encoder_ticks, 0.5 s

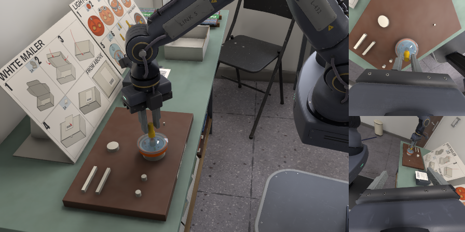R joints 6 18 3 98 45 74 43, 446 -88 317, 0 90 -43, 89 20 40, 110. L joints -1 36 -36 82 3 58 115, 492 421 119, 1 0 -100, -58 -82 0, 23. Torso joints 496. Base. Camera 149 1024 670, 33 -72 -61, -92 -38 -5
2121,2252,2085,3159,2565,2890,2538,110,2033,2452,1635,2982,2084,2707,3361,23,496,0,0,2048

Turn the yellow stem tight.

2121,2252,2085,3159,2565,2890,2538,110,1948,2503,1478,2980,2214,2722,3920,23,496,0,0,2048
